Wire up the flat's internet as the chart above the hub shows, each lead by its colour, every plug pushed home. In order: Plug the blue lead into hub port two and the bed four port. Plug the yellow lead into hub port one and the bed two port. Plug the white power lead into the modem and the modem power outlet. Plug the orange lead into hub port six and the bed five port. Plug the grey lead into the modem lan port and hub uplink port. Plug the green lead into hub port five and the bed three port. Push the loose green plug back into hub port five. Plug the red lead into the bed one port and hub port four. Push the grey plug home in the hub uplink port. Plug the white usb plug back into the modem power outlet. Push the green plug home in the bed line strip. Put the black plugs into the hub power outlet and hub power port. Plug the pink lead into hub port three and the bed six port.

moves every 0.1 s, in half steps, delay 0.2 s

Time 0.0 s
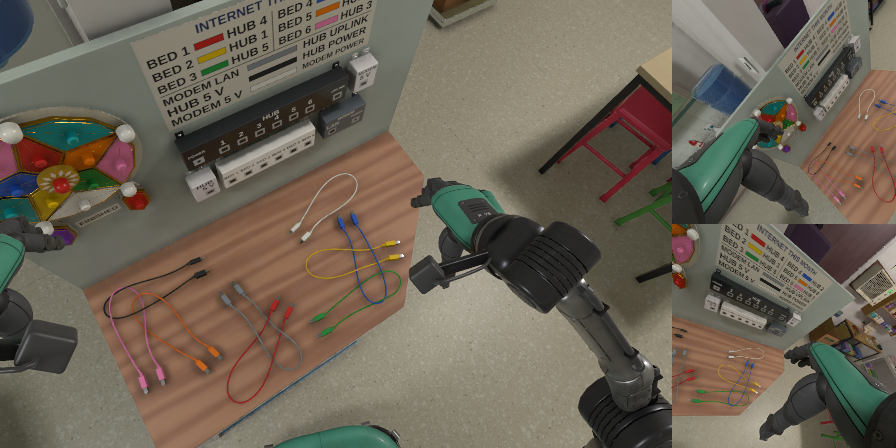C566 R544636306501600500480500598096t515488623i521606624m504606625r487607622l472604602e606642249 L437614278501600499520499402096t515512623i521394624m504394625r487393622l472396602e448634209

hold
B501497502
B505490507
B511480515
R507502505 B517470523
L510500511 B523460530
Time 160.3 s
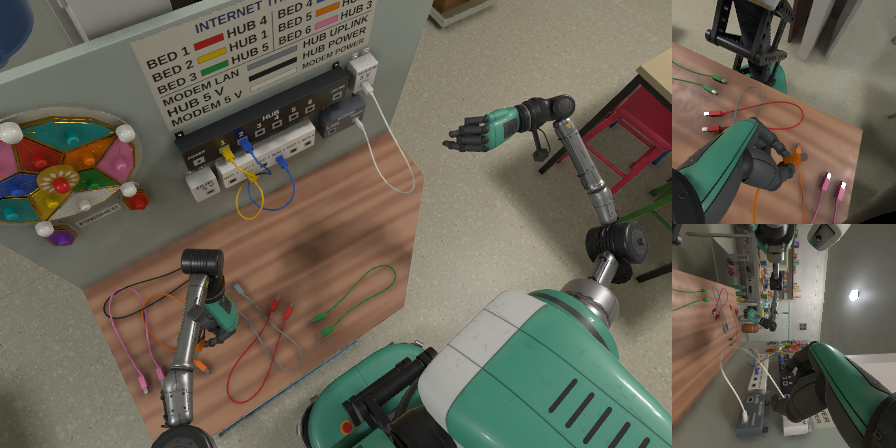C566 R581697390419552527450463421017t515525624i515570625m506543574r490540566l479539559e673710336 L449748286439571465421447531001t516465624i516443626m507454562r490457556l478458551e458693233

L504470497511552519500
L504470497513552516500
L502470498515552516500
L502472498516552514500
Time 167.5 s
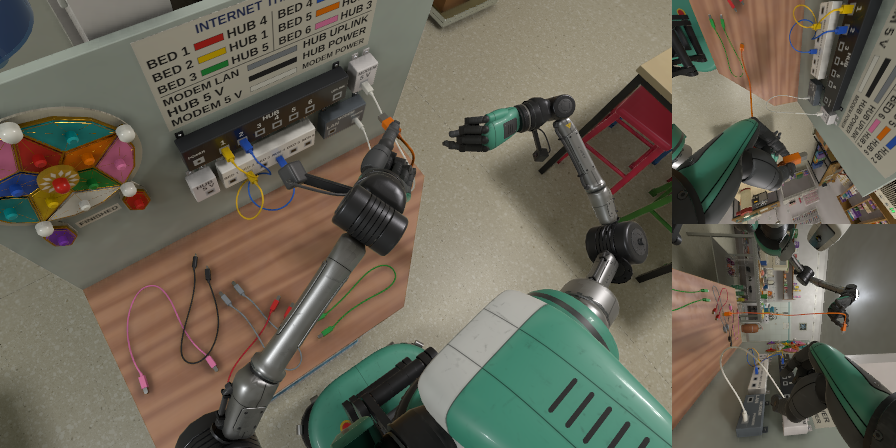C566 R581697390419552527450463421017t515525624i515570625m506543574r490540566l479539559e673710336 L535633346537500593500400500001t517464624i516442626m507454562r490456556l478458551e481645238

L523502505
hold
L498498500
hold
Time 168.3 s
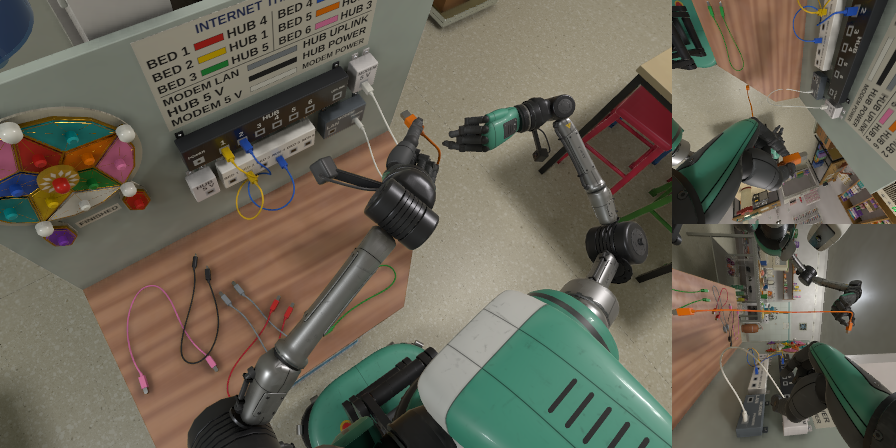C566 R581697390419552527450463421017t515525624i515570625m506543574r490540566l479539559e673710336 L540634348537500593500400500001t517464624i516442626m507454562r490456556l478458551e483643241

hold
hold
hold
hold
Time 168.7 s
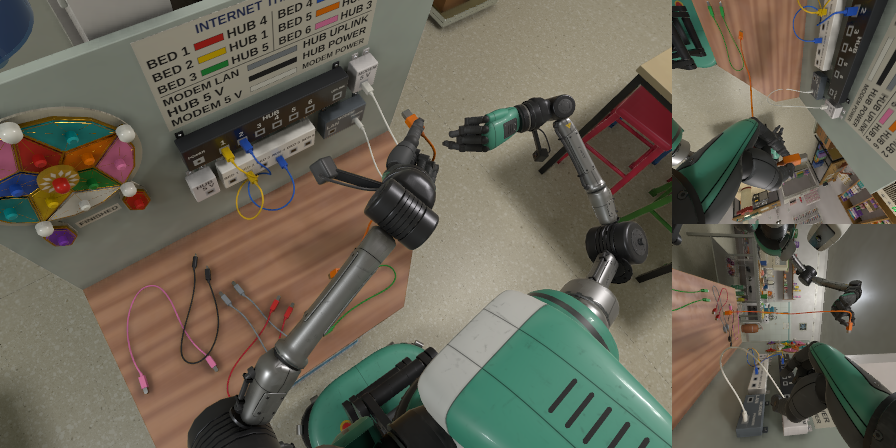C566 R581697390419552527450463421017t515525624i515570625m506543574r490540566l479539559e673710336 L540634348537500593500400500001t515464624i516442626m507454562r490456556l478458551e483643241

hold
hold
hold
Lt502488496
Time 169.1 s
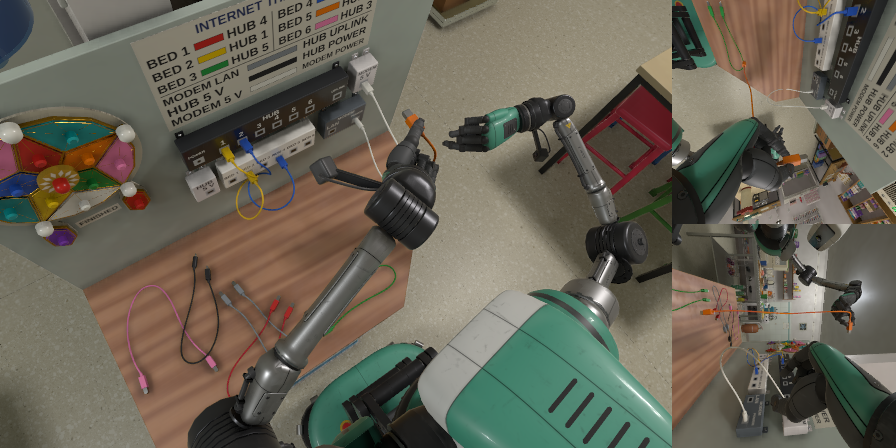C566 R581697390419552527450463421017t515525624i515570625m506543574r490540566l479539559e673710336 L540634348537500593500400500001t515464624i516442626m507454562r490456556l478458551e483643241

hold
hold
hold
hold
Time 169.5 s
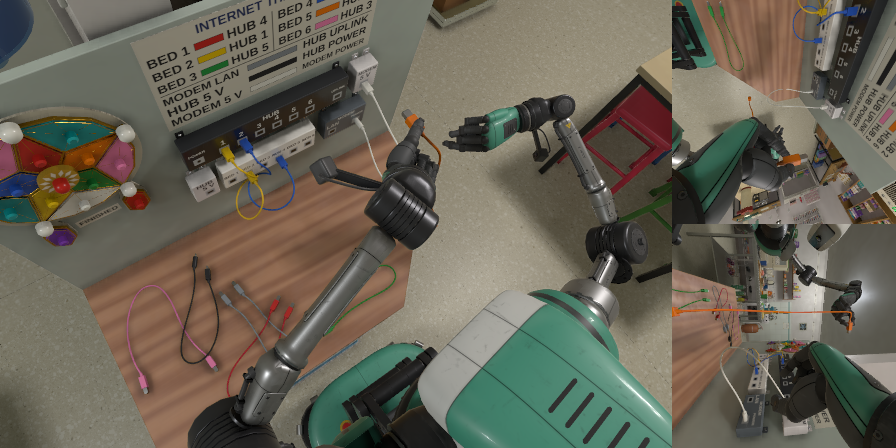C566 R581697390419552527450463421017t515525624i515570625m506543574r490540566l479539559e673710336 L540633348537500593500400500001t515464624i516442626m507454562r490456556l478458551e483643241

hold
hold
hold
hold
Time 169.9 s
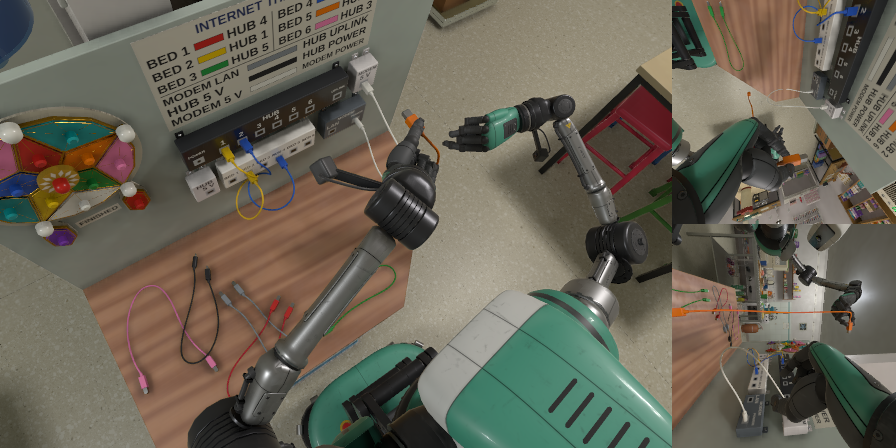C566 R581697390419552527450463421017t515525624i515570625m506543574r490540566l479539559e673710336 L540633348537500593500400500001t515464624i516442626m507454562r490456556l478458551e483643241

hold
hold
hold
hold
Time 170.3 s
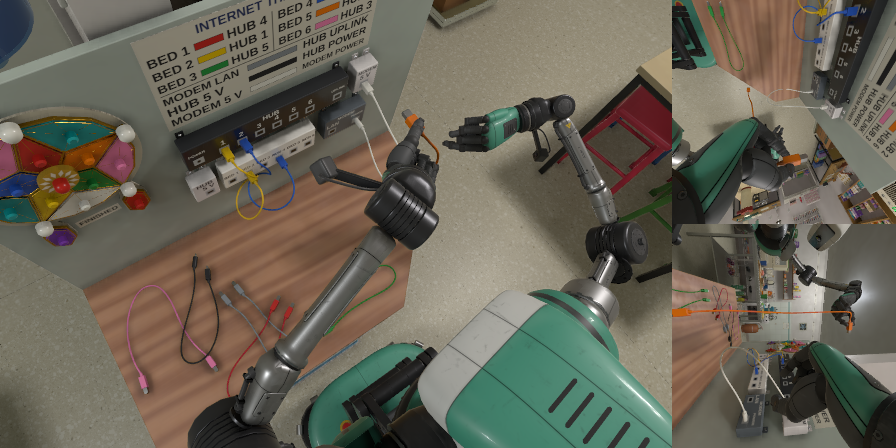C566 R581697390419552527450463421017t515525624i515570625m506543574r490540566l479539559e673710336 L540633348537500593500400500001t515464624i516442626m507454562r490456556l478458551e483643241

hold
Lt503487496
hold
hold
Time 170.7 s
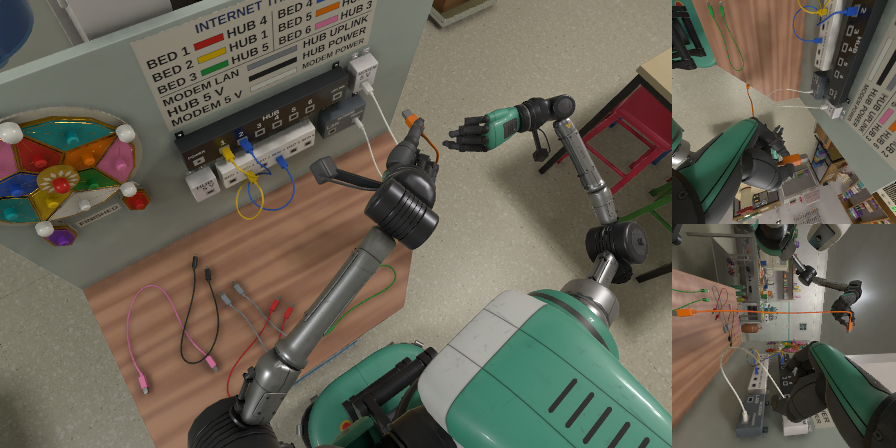C566 R581697390419552527450463421017t515525624i515570625m506543574r490540566l479539559e673710336 L540633348537500593500400500001t515464624i516442626m507454562r490456556l478458551e483643241

hold
hold
hold
hold
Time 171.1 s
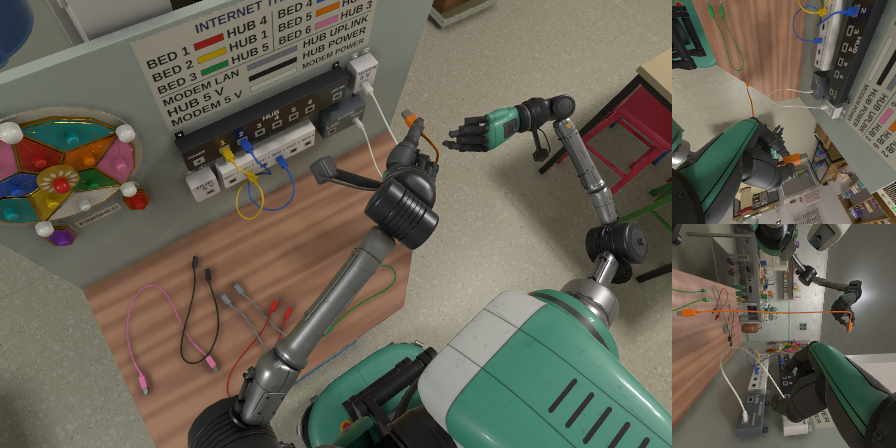C566 R581697390419552527450463421017t515525624i515570625m506543574r490540566l479539559e673710336 L540634348537500593500400500001t516464624i516442626m507454562r490456556l478458551e483643241

hold
hold
hold
hold
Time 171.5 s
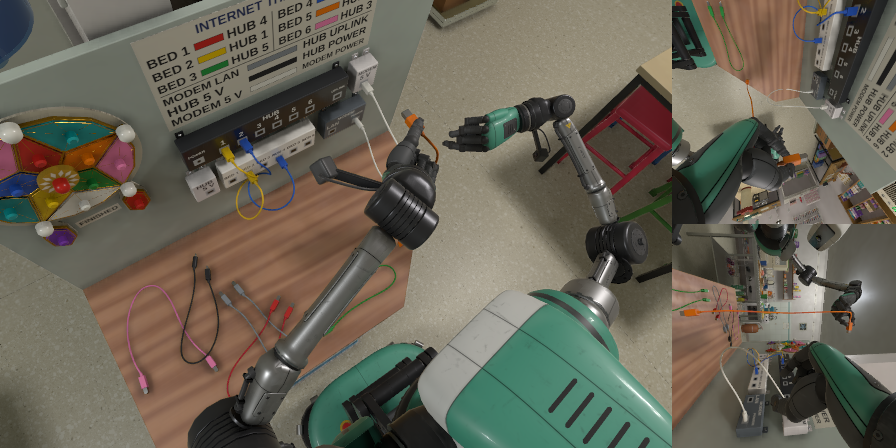C566 R581697390419552527450463421017t515525624i515570625m506543574r490540566l479539559e673710336 L540633348537500593500400500001t516464624i516442626m507454562r490456556l478458551e483643241

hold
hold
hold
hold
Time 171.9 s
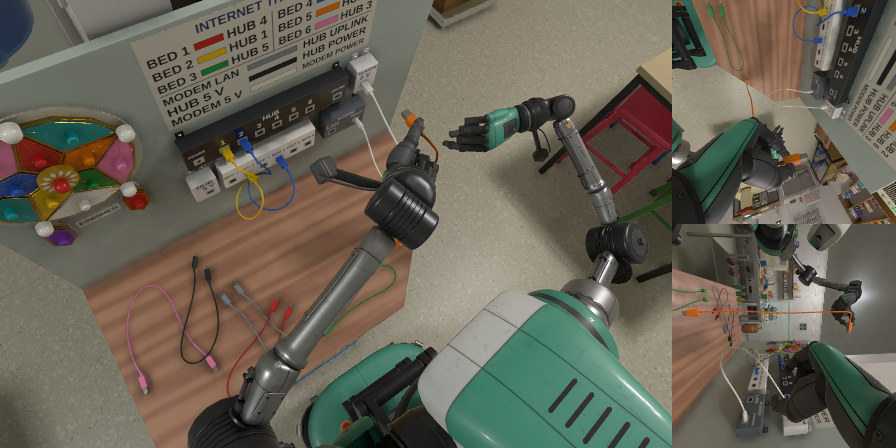C566 R581697390419552527450463421017t515525624i515570625m506543574r490540566l479539559e673710336 L540633348537500593500400500001t516464624i516442626m507454562r490456556l478458551e483643241

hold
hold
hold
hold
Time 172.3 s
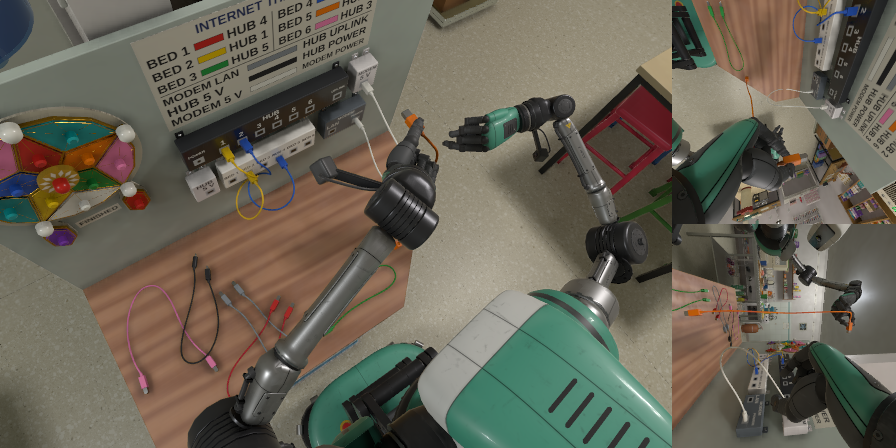C566 R581697390419552527450463421017t515525624i515570625m506543574r490540566l479539559e673710336 L540633348537500593500400500001t516464624i516442626m507454562r490456556l478458551e483643241

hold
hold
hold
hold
